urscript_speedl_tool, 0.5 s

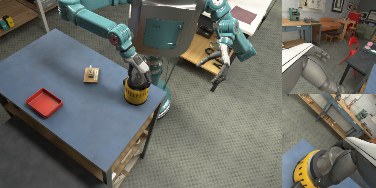R 64 719 616, -1 100 2, 83 2 -56, 79, tips 15 0 125, 21 94 125, 4 95 125. L 347 638 606, -67 64 -37, -49 0 87, 84, tips 15 3 124, 21 -97 125, 4 -96 125. Base. Camera 851, 8 80 59, 99 -10 0

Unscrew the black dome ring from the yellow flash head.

speedl(in_tool([-0.002, -0.002, -0.001, 0.01, -0.05, -1.86]), a=5) # right
rq_move(84) # right
set_thumb([0.000, 0.000, 0.000]) # right
set_index([0.000, 0.000, 0.000]) # right
set_middle([0.000, 0.000, 0.000]) # right
speedl(in_tool([0.000, 0.000, 0.000, 0.00, 0.00, 0.00]), a=5) # left
rq_move(31) # left
set_thumb([0.000, 0.000, 0.000]) # left
set_index([0.000, 0.000, 0.000]) # left
set_middle([0.000, 0.000, 0.000]) # left
set_base([0.000, 0.000, 0.000])
